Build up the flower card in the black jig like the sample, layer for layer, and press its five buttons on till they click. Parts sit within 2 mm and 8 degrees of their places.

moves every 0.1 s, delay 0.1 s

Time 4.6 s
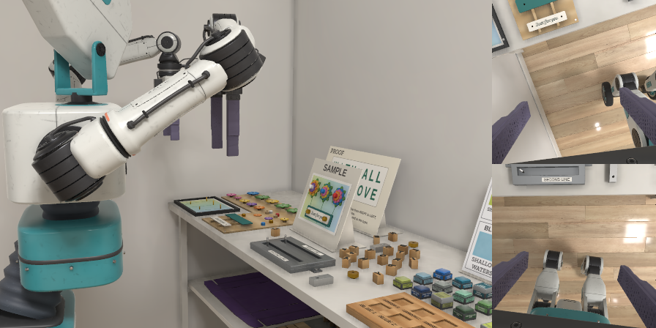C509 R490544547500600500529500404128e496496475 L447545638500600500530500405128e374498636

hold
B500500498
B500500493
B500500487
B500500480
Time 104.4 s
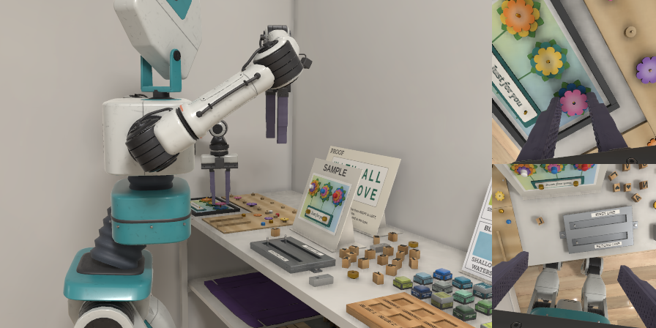C509 R522544607500600500517500401128e519496534 L478613716502600498600498506037e404528716

L500506500
hold
L500500500
hold
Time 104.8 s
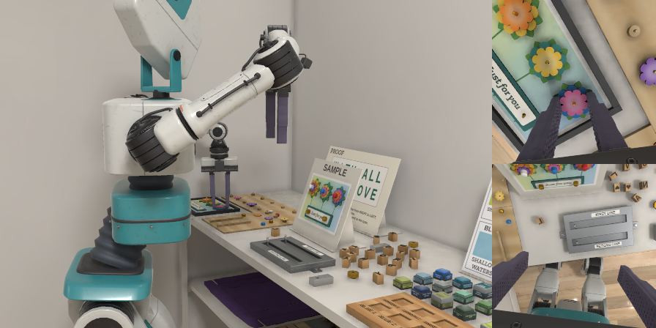C509 R522544607500600500517500401128e519496534 L478615716502600498600498506037e404528716

hold
L500500500500500500510
L500500500500500500505
hold
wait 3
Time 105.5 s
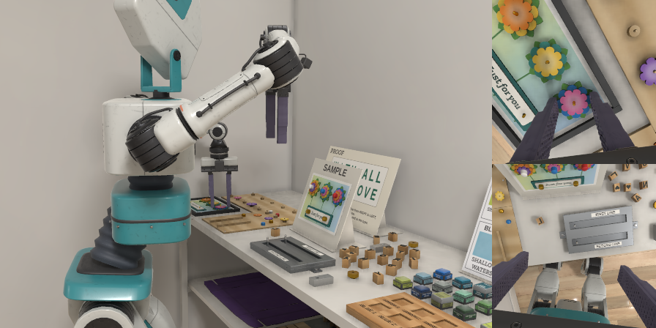C509 R522544607500600500517500401128e519496534 L478615716502600498600498506042e404528716

L500497500
L500491500
L505487496500502500500
L513487488500505500500
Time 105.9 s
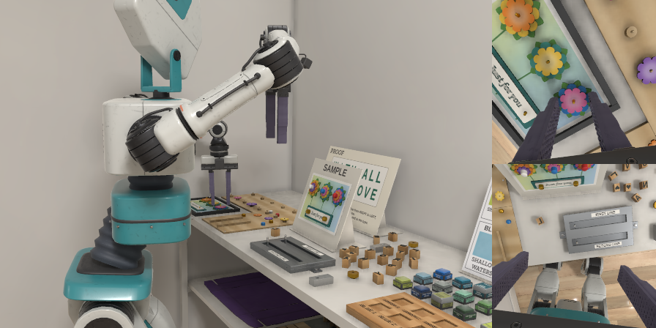C509 R522544607500600500517500401128e519496534 L478613716502600499600498506042e404528716

L524490479500509500497
L533495471501513501500
L539498466501516501500
L541500465500517500500
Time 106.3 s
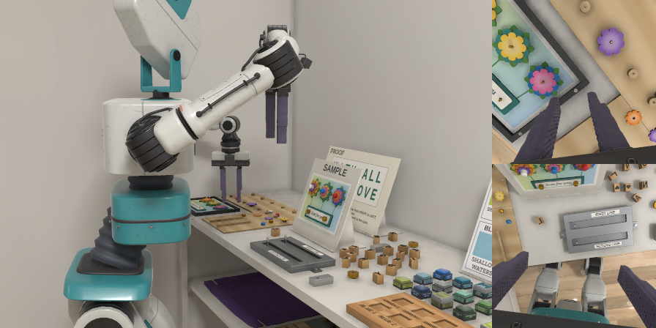C509 R522544607500600500517500401128e519496534 L490609706501600499599499489039e413533720

L541500465500516500500
L540500465501516500500
L538500467501515500500e551515496
L534501471500514500500
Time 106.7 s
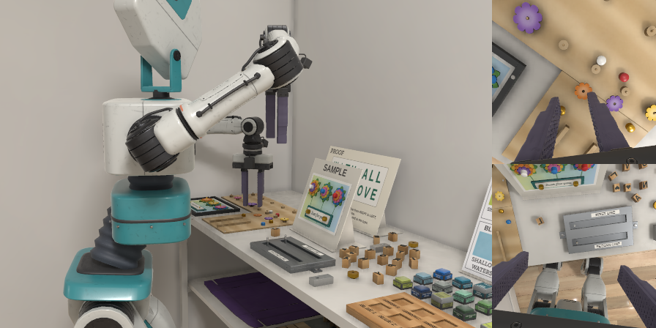C509 R522544607500600500517500401128e519496534 L509609690500600500594500465039e437543722

L527502477500511500500
L518504484500507500500
L511504490500504499500
L504505496
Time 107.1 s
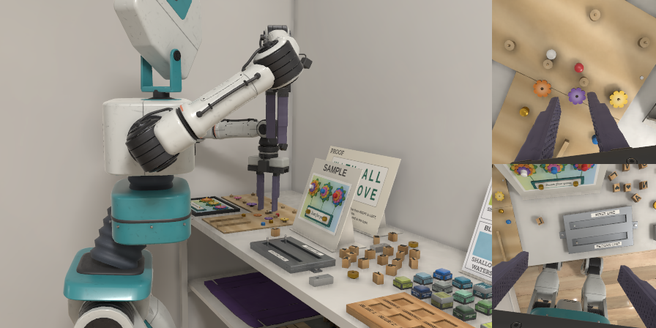C509 R522544607500600500517500401128e519496534 L520610682499600500587500451039e454547719

L501505500
hold
L500501500500500500500
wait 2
L499504500
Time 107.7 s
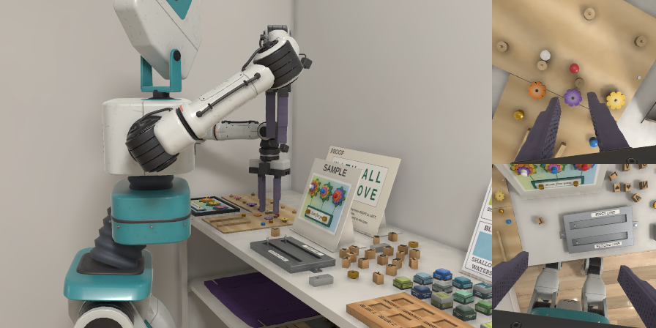C509 R522544607500600500517500401128e519496534 L520612681500600500587500451039e455548719

L499509500
L499511501
L500509501
L500506500
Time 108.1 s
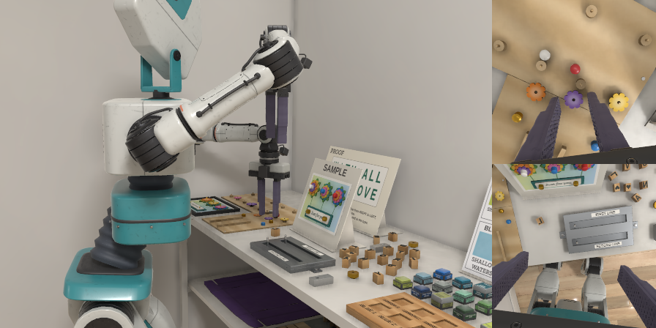C509 R522544607500600500517500401128e519496534 L520615681500600500587500451039e455549719

L500504500
L500502500
hold
L500500500500501500484
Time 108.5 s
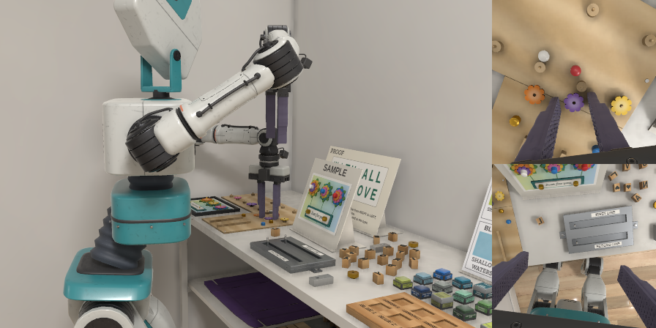C509 R522544607500600500517500401128e519496534 L520617681500600500587500451039e455549719

hold
hold
hold
L500499500
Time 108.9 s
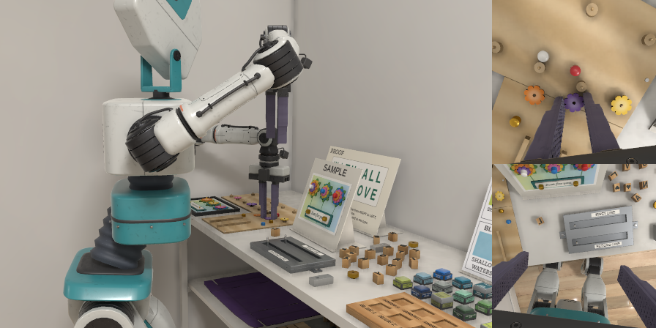C509 R522544607500600500517500401128e519496534 L520617681500600500587500450027e455549719

L500493500
L499487501500499500495
L493485508500496500500
L486487517500493500500
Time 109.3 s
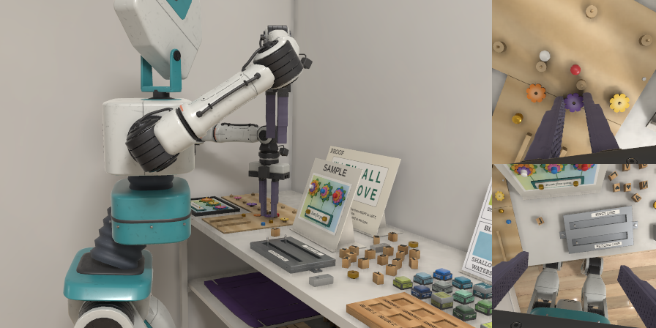C509 R522544607500600500517500401128e519496534 L520614682500600500587500450027e454549719

L476490528500488500500
L469493536500484501500
L467496539500484501500
L468499539500484500500
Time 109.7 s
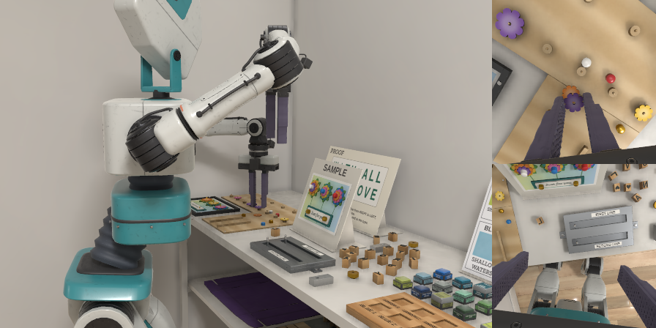C509 R522544607500600500517500401128e519496534 L510609693500600500594500466027e440544722

L468500538500483500500
L467500539500483501500
L467500539500484501500
L467501539500484500500
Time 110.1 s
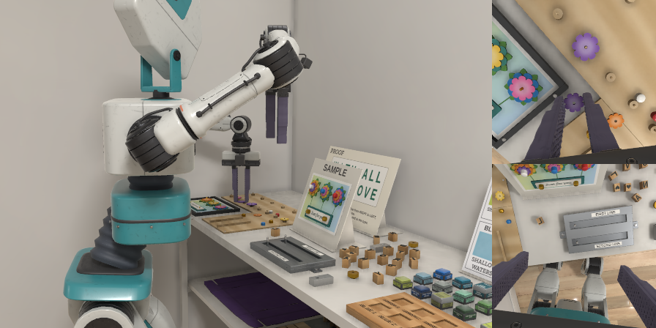C509 R522544607500600500517500401128e519496534 L495609710500600500600500492027e421536721

L467500539501483500500e468489491
L467500539500483500500
L468500539500484500500
L468500539501484501500
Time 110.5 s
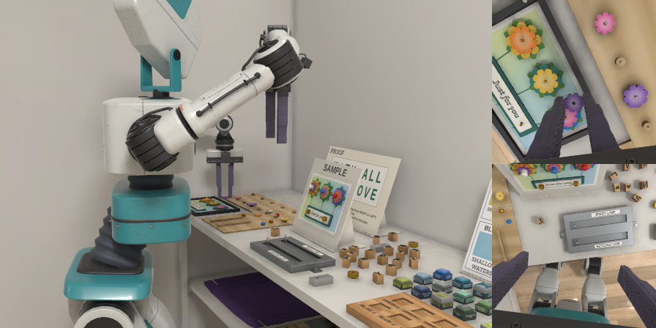C509 R522544607500600500517500401128e519496534 L480609727500600499598500518027e406530717

L471501535501485501500
L475502530501488500500
L482503522501491500500
L489504514500494500500
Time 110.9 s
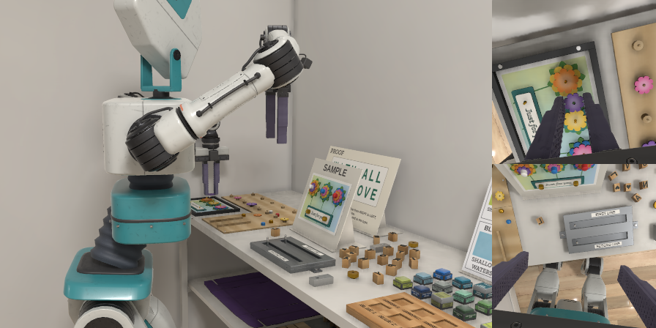C509 R522544607500600500517500401128e519496534 L466609742500600500592500539027e399527713

L494506507
L498506502
hold
L501501499
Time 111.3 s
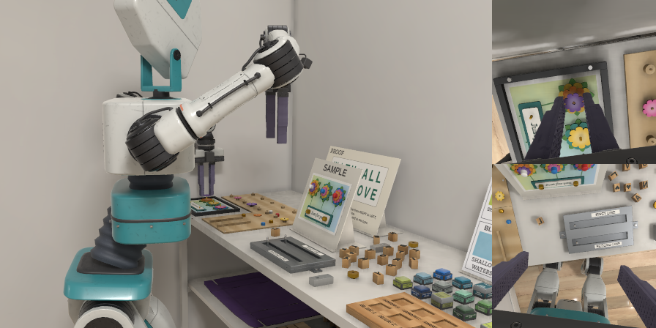C509 R522544607500600500517500401128e519496534 L463612746500600500590500544027e398526713

hold
hold
L500501500499500499500
L500502501498500498500
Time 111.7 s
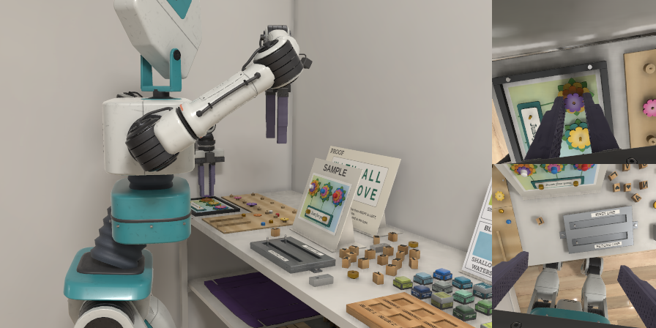C509 R522544607500600500517500401128e519496534 L463612746500600500590500544027e398526713

L499504501498500499500
L499505500
L500505500
L500505500
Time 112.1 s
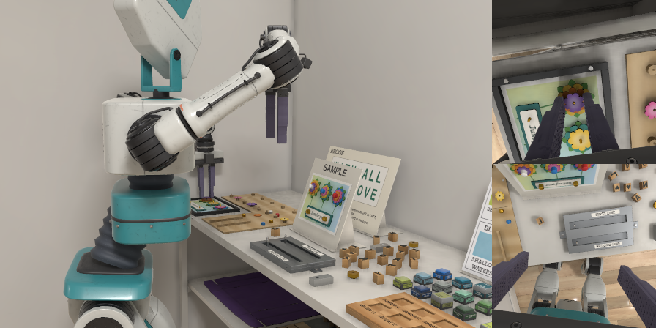C509 R522544607500600500517500401128e519496534 L463614746502600498590500544027e398527713

hold
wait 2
L500500500500500500510
L500500500500500500505
hold
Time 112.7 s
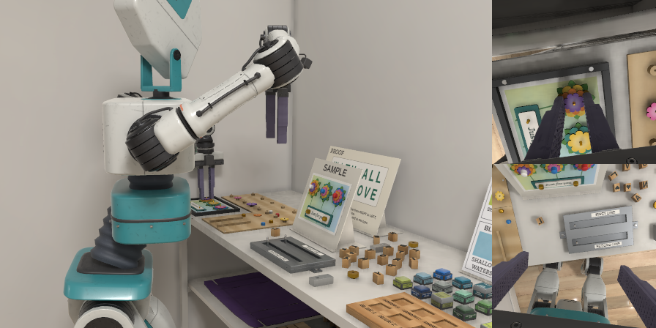C509 R522544607500600500517500401128e519496534 L463615746502600498590500544027e399527713

hold
L500497500
L500491500
L506487501
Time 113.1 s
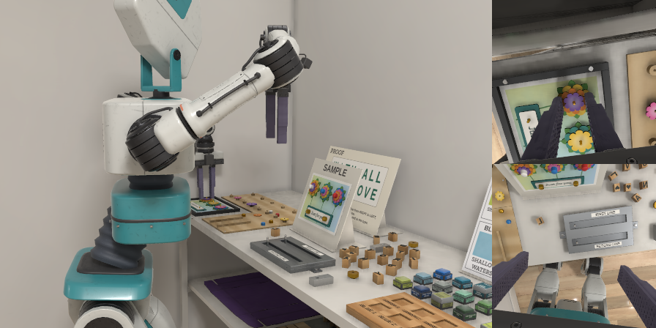C509 R522544607500600500517500401128e519496534 L463614746501600498590500544032e399527713

L517487503500501500500
L531491505500502501508
L543496507501502501500
L547500508502502501500
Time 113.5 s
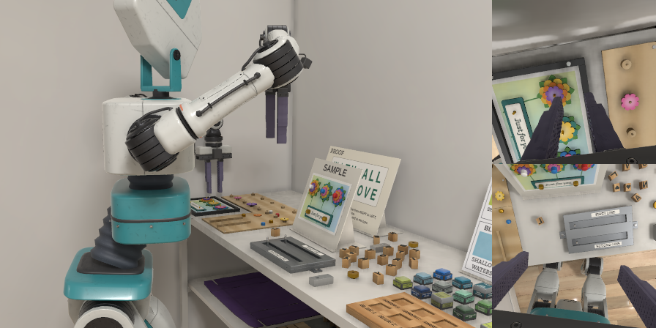C509 R522544607500600500517500401128e519496534 L473609748501600498591500542032e404528716

L543502507502502500500
L534502505501502500500
L523503504
L514505503
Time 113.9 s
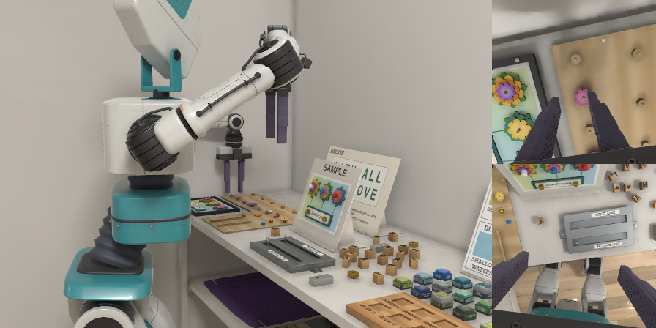C509 R522544607500600500517500401128e519496534 L490610751500600499592501539040e421536721

L506506501
L501504500
L499502500501500500500
hold
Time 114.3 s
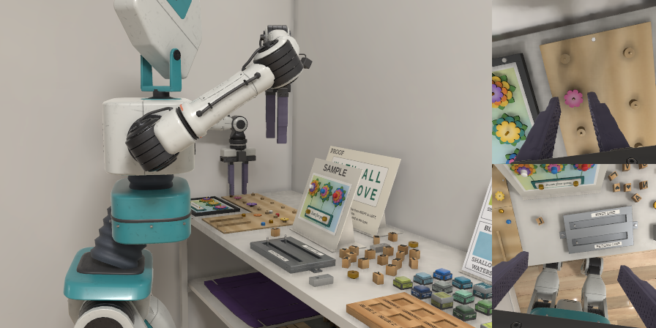C509 R522544607500600500517500401128e519496534 L493612752500600499592500539040e424537722

hold
hold
L500504500
L500509500
L500508500500501500500
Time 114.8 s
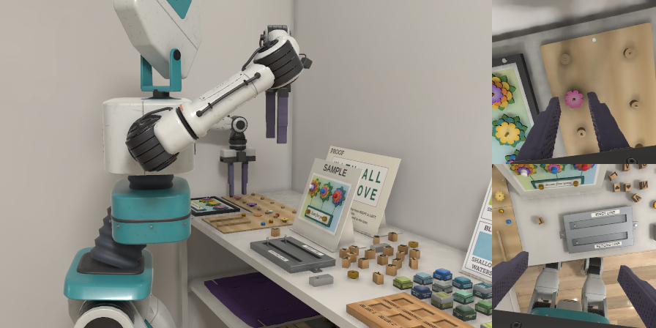C509 R522544607500600500517500401128e519496534 L493612752500600500592500539040e424537722

L500505500
hold
L500501500
L500500500500500500484
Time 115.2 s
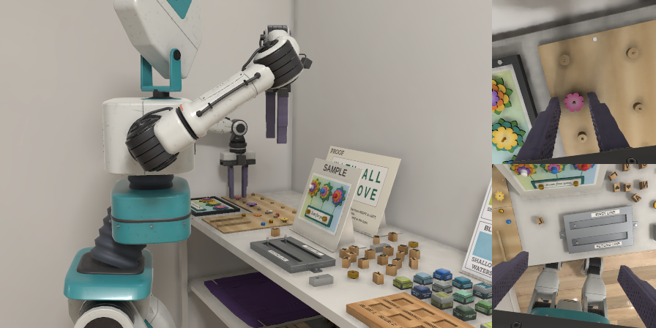C509 R522544607500600500517500401128e519496534 L493615752500600500592500538040e424538722

hold
hold
hold
hold
L500500500500500500494
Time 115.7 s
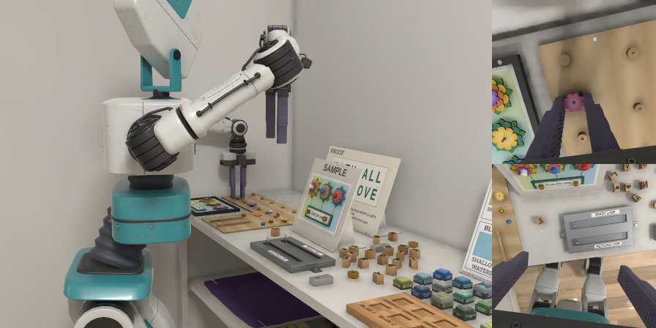C509 R522544607500600500517500401128e519496534 L493615752500600500592500538027e424538722

hold
L500495500
L498490499
L491487493500499500500
L483487484500498500500
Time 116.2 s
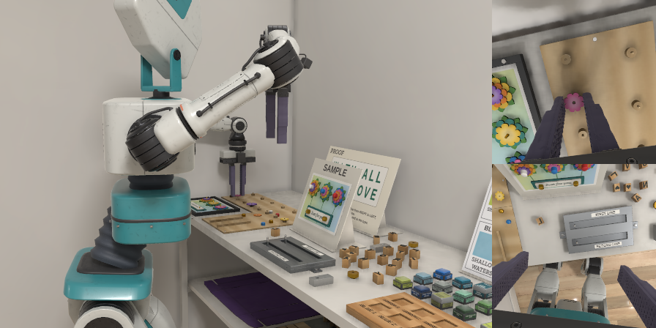C509 R522544607500600500517500401128e519496534 L492612751500600500592500539027e424537722

L473491475499498500500e466487493
L465497468499497500500e462486490
L466500468499497500500
L470502472499498500500
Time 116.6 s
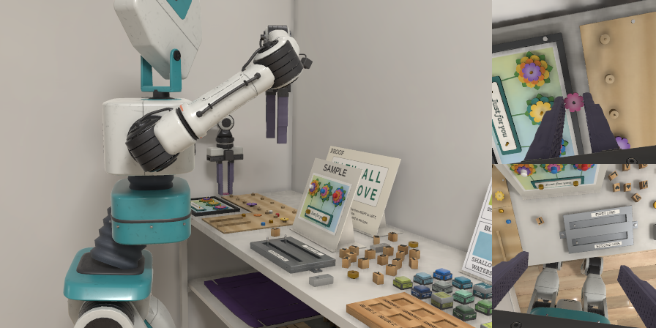C509 R522544607500600500517500401128e519496534 L479609739500600501591499542027e410532718

L478505479499498501500
L486505487
L493506494
L498506498
